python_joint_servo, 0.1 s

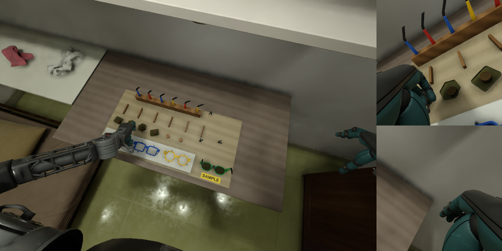R joints 73 98 -77 128 -113 54 -142, 449 -409 342, 0 0 -100, 100 0 0, 96, tips 15 -12 123, 21 106 124, 4 106 125, -13 107 122. L joints -19 70 -29 121 1 -50 82, 359 356 55, 1 0 -100, -98 -22 -1, 28, tips 17 -17 107, 16 -77 108, 6 -44 74, -10 -40 66. Torso joints 463. Base. Head 17 69. Camera 213 17 821, 35 11 -93, 30 -96 0
right.servo_j([1.266, 1.713, -1.345, 2.234, -1.968, 0.943, -2.474])
right.gripper.move(0.096)
right.move_thumb(0.015, -0.012, 0.123)
right.move_index(0.021, 0.106, 0.124)
right.move_middle(0.004, 0.106, 0.125)
right.move_ring(-0.013, 0.107, 0.122)
left.servo_j([-0.339, 1.216, -0.513, 2.115, 0.010, -0.869, 1.431])
left.gripper.move(0.028)
left.move_thumb(0.017, -0.017, 0.107)
left.move_index(0.016, -0.077, 0.108)
left.move_middle(0.006, -0.044, 0.074)
left.move_ring(-0.010, -0.040, 0.066)
torso.move(0.463)
base.move(0.000, 0.000, 0.000)
head.move(0.301, 1.201)

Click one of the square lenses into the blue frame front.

right.servo_j([1.265, 1.713, -1.346, 2.234, -1.968, 0.941, -2.475])
left.servo_j([-0.177, 0.951, -0.569, 2.083, -0.017, -1.132, 1.364])
left.gripper.move(0.027)
left.move_thumb(0.016, -0.018, 0.107)
left.move_index(0.016, -0.076, 0.108)
